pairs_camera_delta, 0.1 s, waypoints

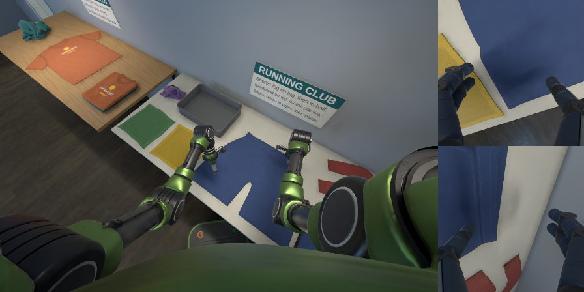R 413 33 981, 30 0 96, 25 -96 -8, 106, tips 0 -62 146, 12 61 147, -12 61 147. L -40 93 947, 2 40 92, 34 86 -38, 106, tips 0 61 145, 12 -61 147, -12 -61 147. Base. Camera 1774, 0 -48 -88

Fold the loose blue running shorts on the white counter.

R: position x=-20 y=-17 z=+10 rotation rx=+6.4 ry=+1.9 rz=+8.7 grip=-10 thumb thumb_x=+0 thumb_y=+3 thumb_z=+0 index index_x=+0 index_y=-3 index_z=+0 middle middle_x=+0 middle_y=-3 middle_z=+0 | L: position x=-15 y=+4 z=-2 rotation rx=+0.1 ry=-0.3 rz=-1.1 grip=-23 thumb thumb_x=+0 thumb_y=-18 thumb_z=+2 index index_x=+0 index_y=+14 index_z=+2 middle middle_x=+0 middle_y=+14 middle_z=+2 | base forward=+0 left=+0 turn_left=+0.1
